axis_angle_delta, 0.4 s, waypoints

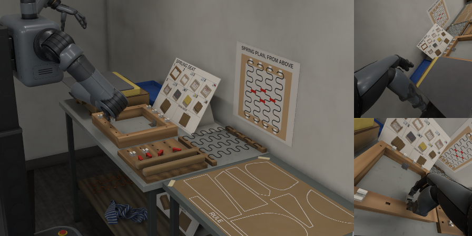R 383 -27 72, 0 -1 -100, 94 -35 0, 6, tips 16 30 123, 25 61 124, 6 45 63, -14 43 56. L 431 489 392, 16 -7 -98, -86 49 -18, 96, tips 17 13 122, 29 -106 123, 6 -107 125, -18 -107 121. Base. Camera -582 -1996 960, 52 77 -38, 83 -56 1

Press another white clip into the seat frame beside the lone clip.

right position: -1.3 5.1 -0.2; rotation: 0.88 0.23 0.42 0.2; gripper: 0.0; thumb: 0.6 2.4 -0.9; index: -0.2 -2.5 -1.1; middle: 0.0 0.0 0.0; ring: 0.0 0.0 0.0
left position: 0.0 0.0 0.0; rotation: -0.94 -0.24 -0.22 0.1; thumb: 0.0 0.0 0.0
